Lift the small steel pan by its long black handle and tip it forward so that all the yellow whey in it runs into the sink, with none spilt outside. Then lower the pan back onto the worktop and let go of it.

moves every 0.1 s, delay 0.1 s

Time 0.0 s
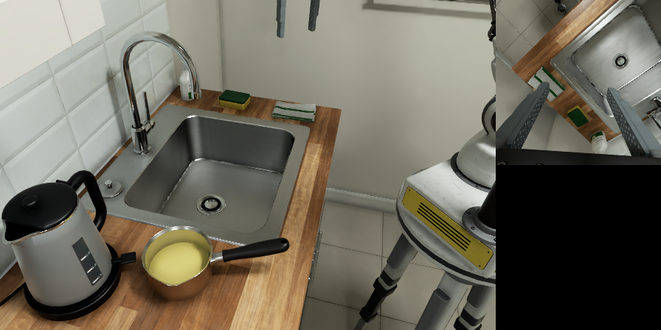C540 R533586482500600500412500453080e600513431

hold
R499501499
R496507495497498500500
R490516487493494500500
R483527477489491500500
R478535466485488501500e480513512
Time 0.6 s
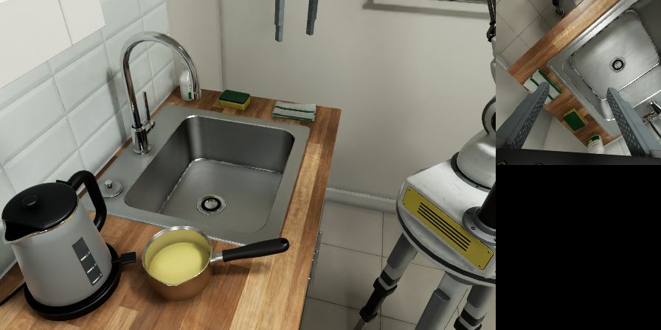C540 R532588480500600497413499451080e599514432

R474543456480485502500e475517514
R472548448476483504500e471522517
R471551439473482505500e468527519
R472551431471482507500e466532519
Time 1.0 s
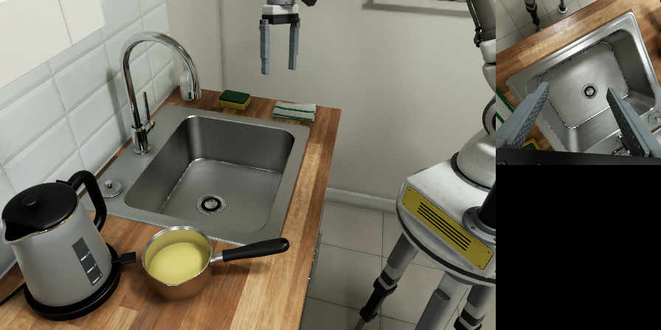C540 R521606463501595469426480436080e589521438

R474549425469483509500e465537518
R476545424467486510500e465541516
R478541423467489511500e465545514
R481536426468493512500e468546511
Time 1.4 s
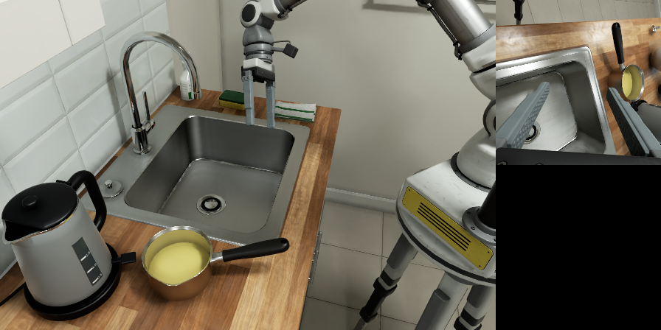C540 R509626433503574432446444437080e574536445

R484531431469497513500e471547509
R486527439472500512500e474546506
R487524446475503511500e477545504
R489520453478505510500e481542502
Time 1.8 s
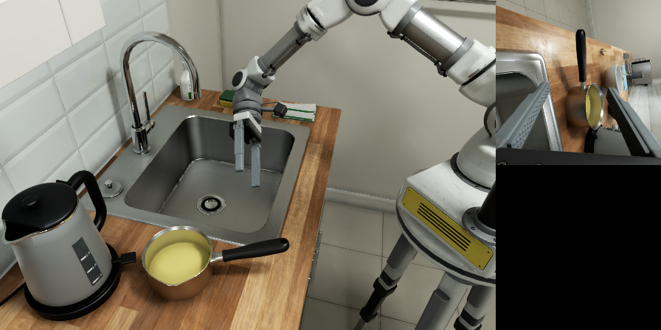C540 R502640404499538408462414465080e562555449

R491517462482506508500e485537501
R493515470486506506500e488532500
R494512478489506504500e492524499
R496509485493504503500e494517498
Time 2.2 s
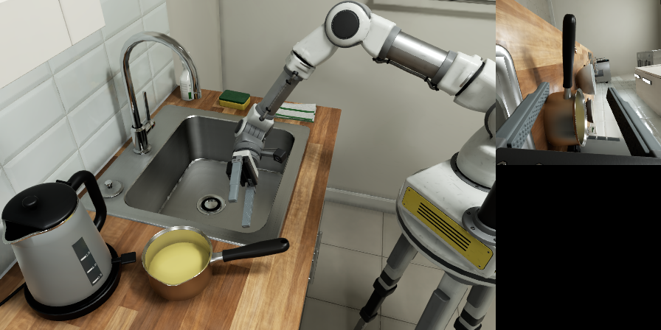C540 R498647389490514401471405489080e555571449

R498505491496502502500
hold
hold
hold
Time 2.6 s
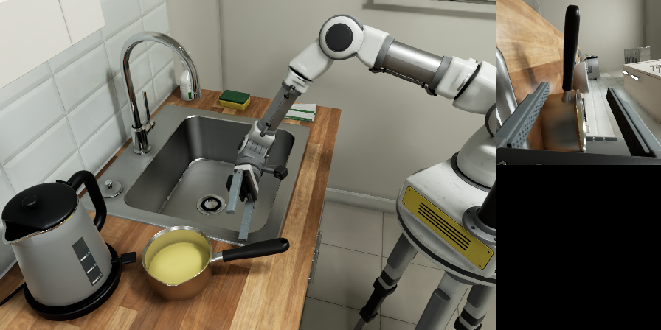C540 R497650383485504401475403500080e553576449

hold
R500502498
R499504495500501500490
R497508486
R495512478500501500481
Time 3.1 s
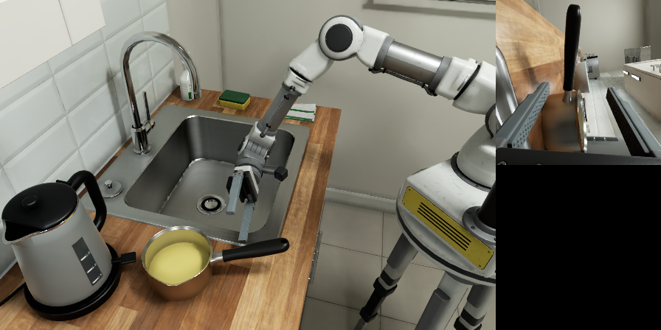C540 R497651383485504401474403500080e553577449

R494513470
R494510467500501500492
R494506468
R496503473
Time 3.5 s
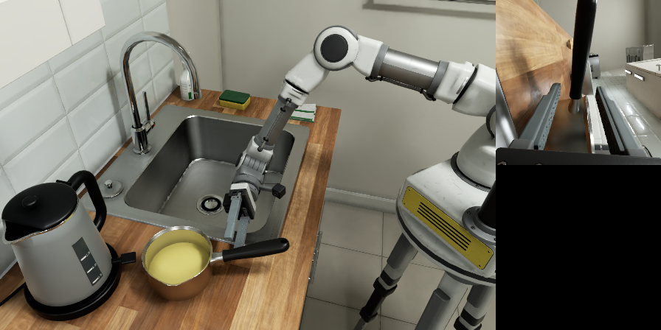C540 R494655372484504401475403500048e550581444

R497501482
R499500490
hold
hold
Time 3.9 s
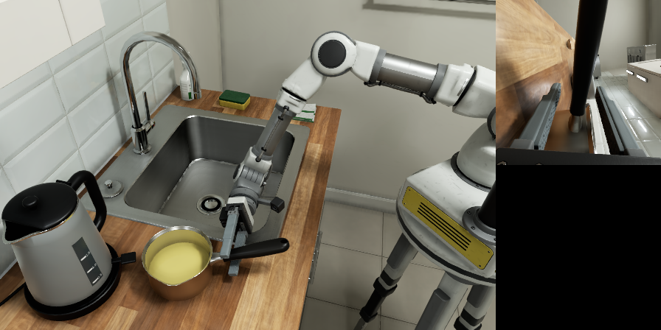C540 R493656363483504402475403500048e548582441

hold
R500500500500500500460
R500500500500500500460
R500500500500500500460
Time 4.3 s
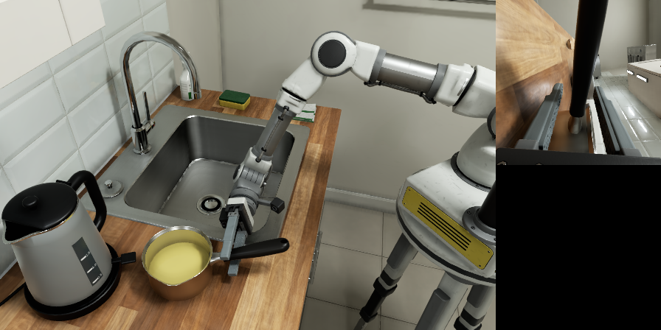C540 R493656363483504402475403500035e548582441

R500500500500500500472
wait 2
R500498500
R500493500
R500484500
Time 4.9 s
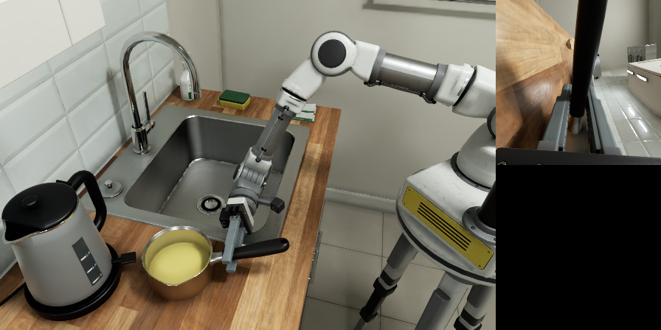C540 R493656363483504402474403500019e548582441

R500471500e504475498
R499468500500499503500
R500475500
R500487500
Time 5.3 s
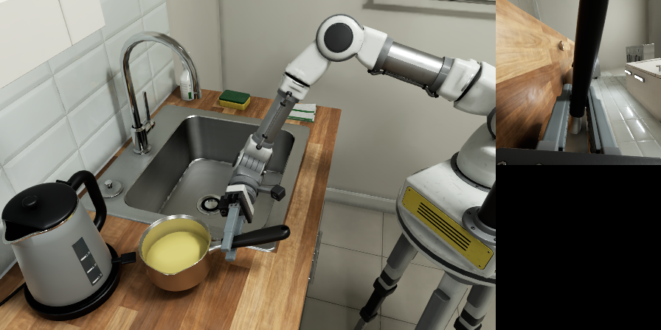C540 R493646363484505401473404499019e549573440

R500494500
hold
hold
hold
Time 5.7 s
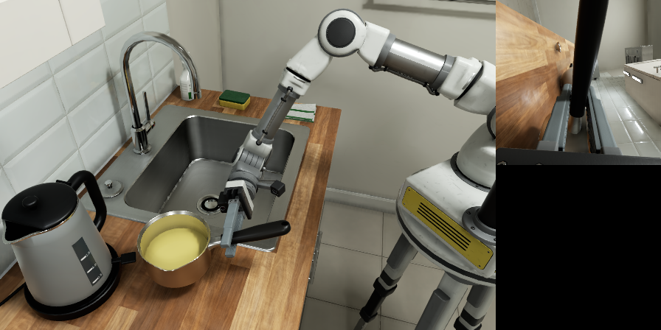C540 R493644363484505401473404500019e550571440

R501499501500501503500
R501499502
R503499506500503502500
R506499510500506502500
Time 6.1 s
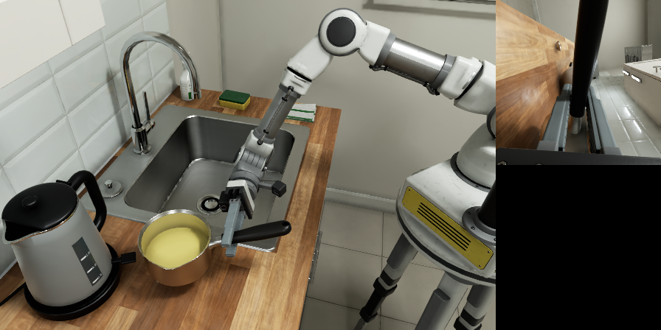C540 R493644363483505402474403500019e550571441

R510498517500509502500
R512498523500512502500
R514499529499515502500
R516499534499517502500
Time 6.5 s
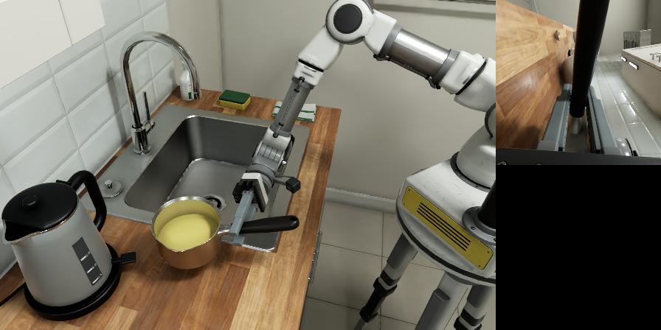C540 R496644370470505405475403503019e555567447

R516499537500517501500e523489526
R515498538500518501500
R514499539500519502500
R513499541500519502500
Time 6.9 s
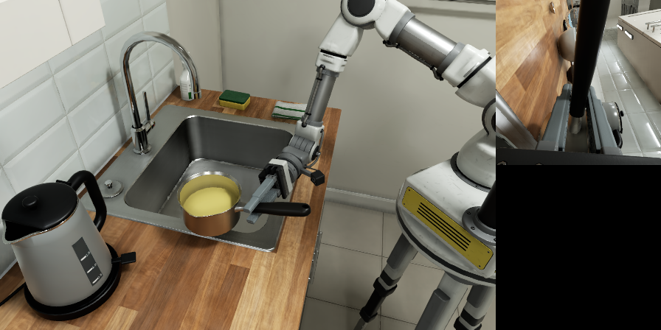C540 R503644387443504418477403511019e565563459

R512499542500519501500
R511498542500519501500
R510497543500519501500
R510495543499519500500
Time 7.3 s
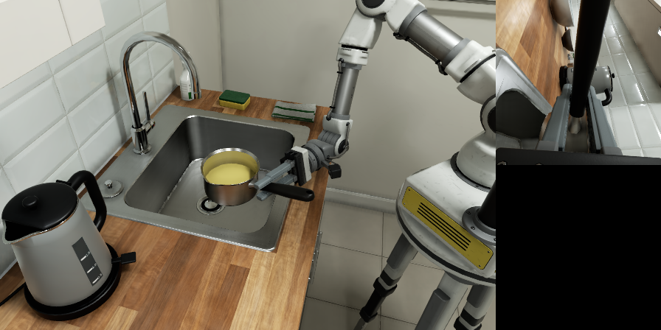C540 R508644404422504437481403518019e575562469

R509490540496517497500
R507484535492515495500
R504478529489512493500
R502476524487509492500
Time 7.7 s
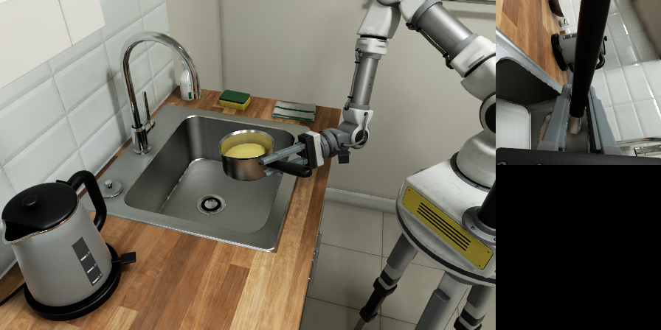C540 R512640420410506457479407531019e586558474

R500476518486505491500
R498477514485503491500
R496479511484501491500
R494482511484500491500
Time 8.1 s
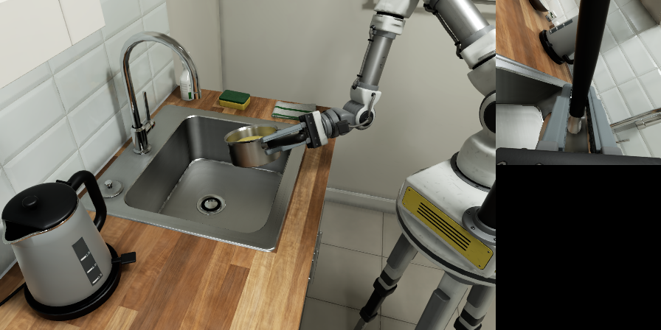C540 R512631427408510462470419550019e595546472

R493486512485500491500
R492489513485500491500
R492492515484501491500
R491494517484501491500
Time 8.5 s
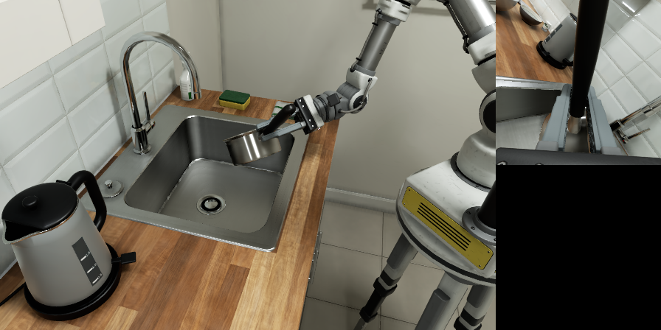C540 R509625432410514458458442570019e600539469

R490495518484500491500
R489496519485500491500
R488496521484501491500
R487496521484501490500
